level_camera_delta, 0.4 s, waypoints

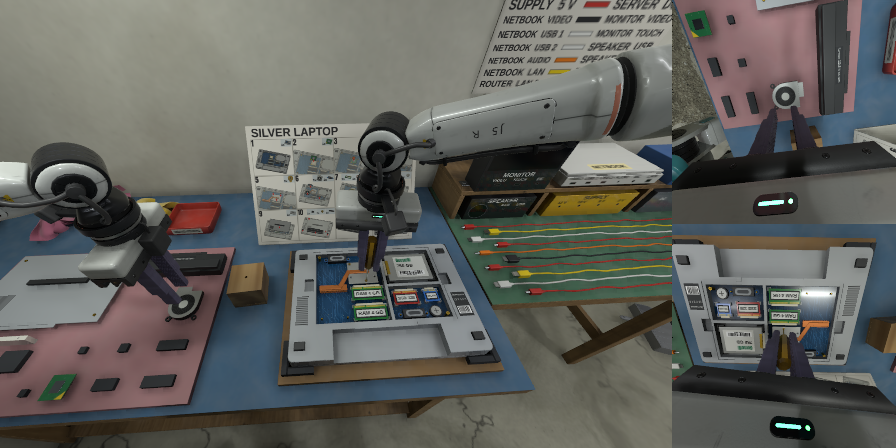R 67 406 295, 1 100 0, -100 1 7, 17. L -307 420 243, 0 100 0, -5 0 100, 26. Base. Head 0 45. Camera 1333, 0 71 71, 100 0 0

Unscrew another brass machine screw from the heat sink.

R501505501500390501483 L499500501500500500499 B500500500
